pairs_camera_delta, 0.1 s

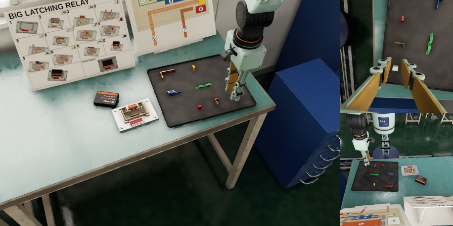R 235 -86 1189, -2 59 81, -31 -77 56, 31. Camera 975, 2 -59 -81

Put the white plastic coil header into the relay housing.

position x=+7 y=+9 z=+15 rotation rx=+0.1 ry=+0.0 rz=+0.0
